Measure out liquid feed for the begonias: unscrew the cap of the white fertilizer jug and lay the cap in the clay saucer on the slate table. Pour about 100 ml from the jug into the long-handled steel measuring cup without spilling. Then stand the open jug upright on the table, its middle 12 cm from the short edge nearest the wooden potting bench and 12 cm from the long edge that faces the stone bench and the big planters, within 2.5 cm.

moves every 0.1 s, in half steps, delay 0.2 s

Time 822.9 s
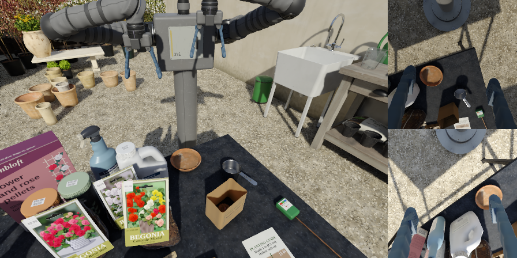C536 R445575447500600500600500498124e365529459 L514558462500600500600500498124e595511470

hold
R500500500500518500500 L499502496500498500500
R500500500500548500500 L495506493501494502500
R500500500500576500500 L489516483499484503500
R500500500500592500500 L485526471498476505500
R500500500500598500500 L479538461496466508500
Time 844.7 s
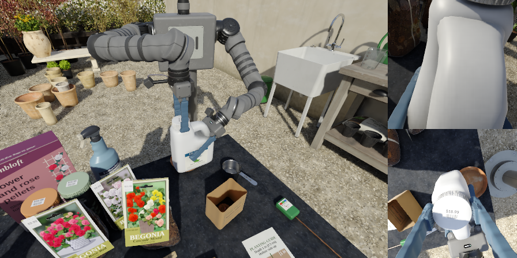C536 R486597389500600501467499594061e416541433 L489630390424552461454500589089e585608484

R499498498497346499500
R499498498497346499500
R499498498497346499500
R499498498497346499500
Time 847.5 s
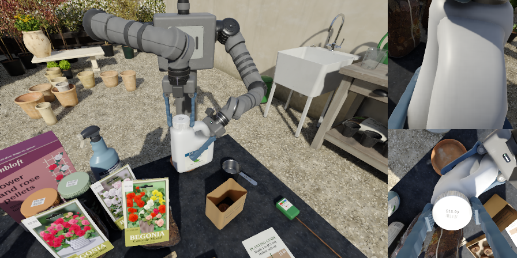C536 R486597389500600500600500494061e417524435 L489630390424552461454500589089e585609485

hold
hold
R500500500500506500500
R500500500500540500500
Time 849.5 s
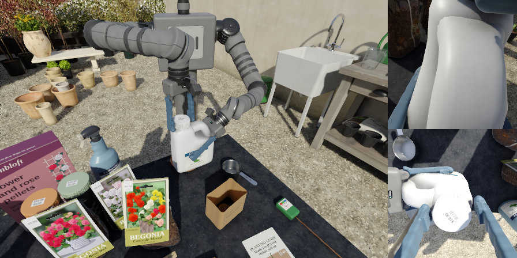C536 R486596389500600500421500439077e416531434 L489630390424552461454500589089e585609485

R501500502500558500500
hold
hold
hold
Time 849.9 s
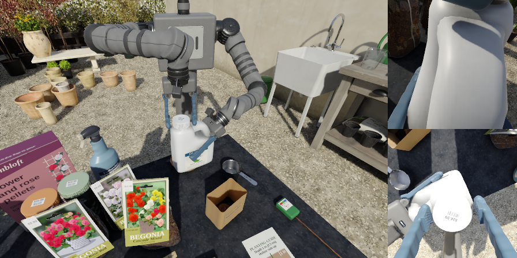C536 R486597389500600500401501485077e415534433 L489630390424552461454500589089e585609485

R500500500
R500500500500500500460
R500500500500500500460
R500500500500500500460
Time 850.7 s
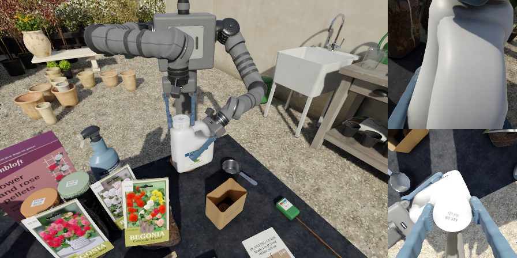C536 R486597389500600500401500487061e415534433 L489630390424552461454500589089e585609485

R500500500500500500490
R500500500500500500490
hold
hold
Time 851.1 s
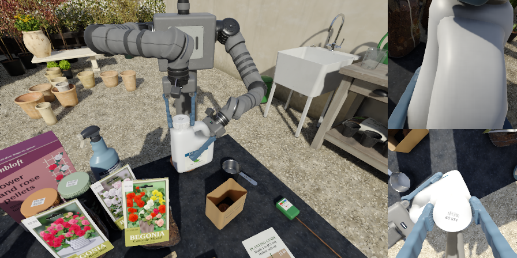C536 R486597389500600500401500487060e415534433 L489630390424552461454500589089e585609485

hold
hold
R501498502498458501500
R501498502498414501500
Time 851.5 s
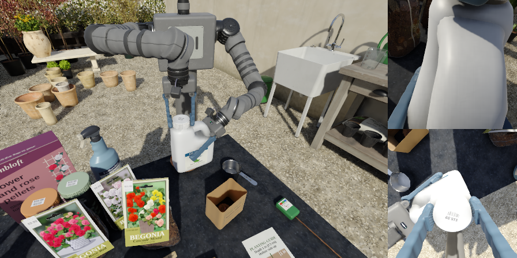C536 R486597389500600500401500487060e415534433 L489630390424552461454500589089e585608485

R501498502498376501500
R500498500500360500500
R500498500500356500500
R499498498500354500500
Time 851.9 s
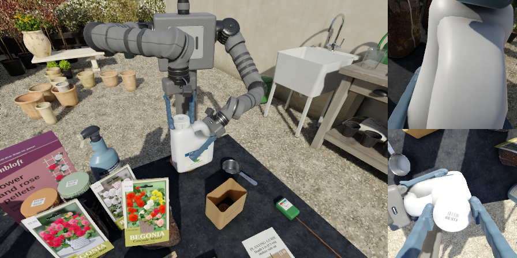C536 R486596389500600500415500448060e415532433 L489630390424552461454501589089e585609485

R500498500498352501500
R499498498498352501500
R497498499498352501500
R499498498498352501500
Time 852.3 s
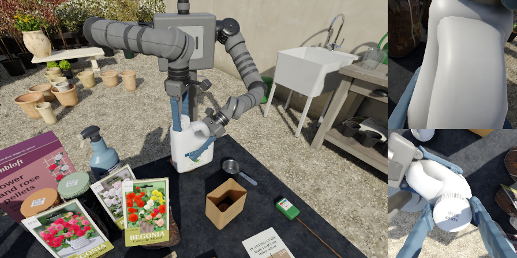C536 R486596389500600501475501403060e416529434 L489630390424552461454500589089e585608484

R499498498498352501500
R499496498497352499500e499490503
R499496498497352499500
R499496498499352498500
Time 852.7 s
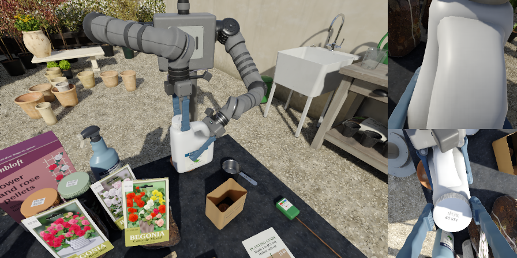C536 R486596389500600501550501413060e417526435 L489630390424552461454500589089e585608484

R499498498499352498500
R501496497497358499500
R501490497497394499500
R500486500
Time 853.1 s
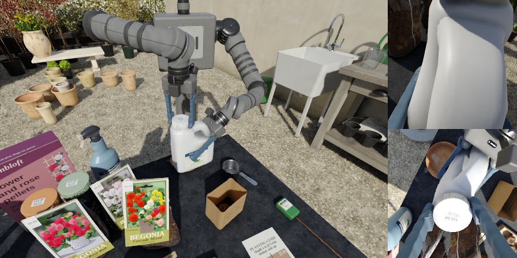C536 R486596389500600501596500473060e417524435 L489630390424552461454500589089e585608484

R500486500
hold
hold
hold
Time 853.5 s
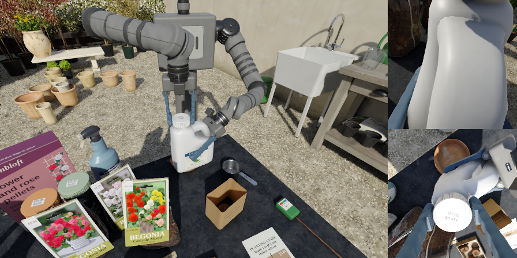C536 R486594389500600500600500509060e417522435 L489630390424552461454500589089e585608484

hold
R500492500
R500486500
R499474503 L503494501
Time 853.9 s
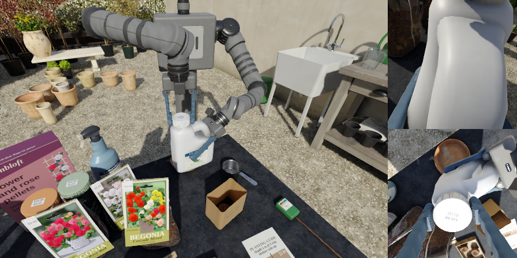C536 R486594389500600500600500509060e417522435 L489630390424552461454499589089e585608484

R497466510 L508492504500500500500
R493470528 L518488504501500497500
R489482551 L530482506502500495500
R481504575 L545474507505500490500
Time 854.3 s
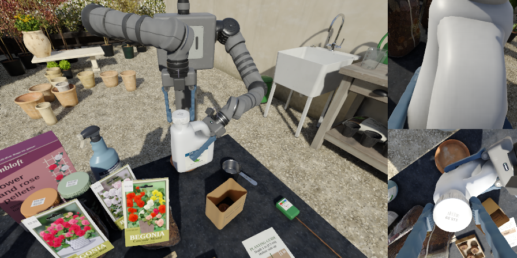C536 R486591389500600499600500509060e417520436 L489630390424552461454500589089e585608484

R475526594503502501500 L559468510506500487500
R477550598 L575460513508500482500
R480572590 L590456514511500479500
R491594567 L602456518513500478500
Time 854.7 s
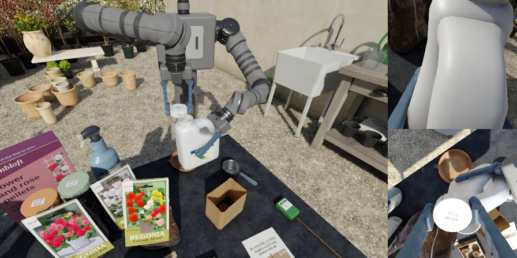C536 R483591400500600499600500509060e410519438 L496627392427557462454500589089e589605484

R501608542502502499500 L612464520514500475500
R509622520 L619470522516500473500e562432501
R515632505 L623478521515500471500
R518638498 L625488522516500468500
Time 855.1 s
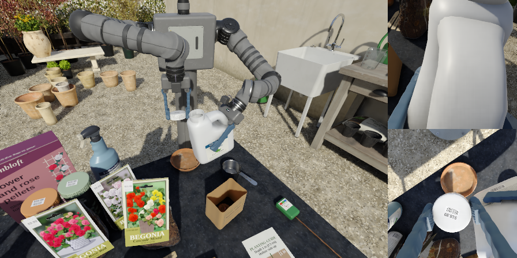C536 R482605410500600500600500508060e404524437 L511621394435568466454500589089e599595483

R519640495 L627498521516500468500
R521640492 L627510521517500470500
R519638493497502499500e530592489 L625520522517500470500
R519630493 L623530523515500471500
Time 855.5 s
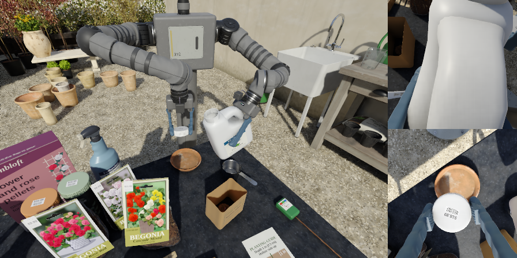C536 R485625410500600501600500507060e408536434 L530620397448581473454500589089e608585483

R515616494 L621536521515500471500
R513590495 L616544521516500473500
R509564497 L612550520514500474500
R504538499 L601552518513500476500
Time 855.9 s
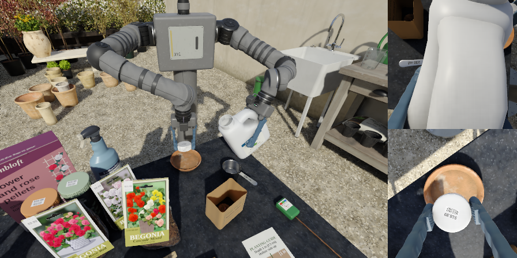C536 R487643409500600500600500507060e412549433 L546624400459589479455500589089e614578486

R502518499500500500500 L589550516509500479500
L573544513509500484500
L560536512508500486500
L543524507505500490500
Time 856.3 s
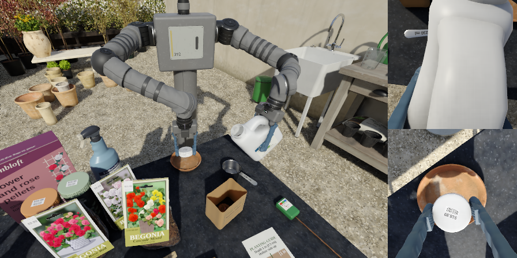C536 R488651409500600500600500506060e415555433 L563633403472595486455500589089e617574488

L530516506504500492500
hold
hold
hold
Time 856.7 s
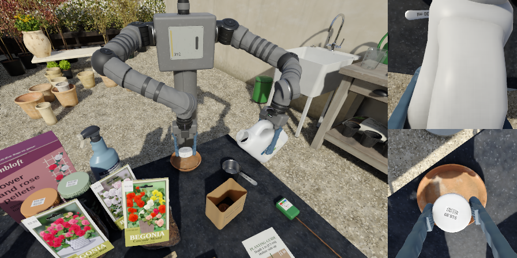C536 R488651409500600500600500506060e415555433 L570637404477597489455500589089e618574488

hold
R500506500
R500512500
R500526500
